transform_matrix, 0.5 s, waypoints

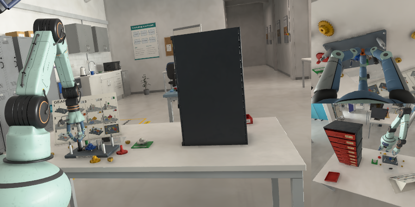R 316 251 98, 0 0 -100, 32 95 0, 10, tips 0 -14 146, 11 7 146, -10 6 146. Base. Camera -524 -1008 472, 75 64 -16, 63 -77 -12
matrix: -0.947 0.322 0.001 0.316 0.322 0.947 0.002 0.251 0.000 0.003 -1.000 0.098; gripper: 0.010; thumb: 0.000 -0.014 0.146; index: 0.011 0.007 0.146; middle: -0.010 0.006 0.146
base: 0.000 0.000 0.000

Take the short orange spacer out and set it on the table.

matrix: -0.912 0.411 0.003 0.239 0.411 0.912 -0.002 0.267 -0.004 0.000 -1.000 0.055; gripper: 0.000; thumb: 0.000 -0.006 0.141; index: -0.001 -0.001 0.138; middle: 0.001 0.000 0.138
